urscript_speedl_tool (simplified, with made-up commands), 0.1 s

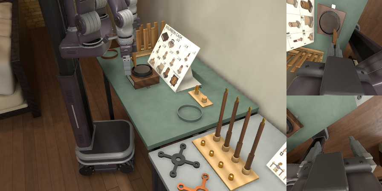R -92 575 986, 0 100 0, 4 0 -100, 94. L -86 612 1377, 0 100 2, -90 1 -44, 6. Base. Camera 1684, -2 60 80, 100 4 0

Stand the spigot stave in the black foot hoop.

right: speedl(in_tool([0.000, 0.000, 0.000, 0.00, 0.00, 0.00]), a=5)
right: rq_move(0)
left: speedl(in_tool([0.034, 0.025, 0.011, -0.01, 0.01, 0.12]), a=5)
left: rq_move(254)
set_base([0.000, 0.000, 0.00])
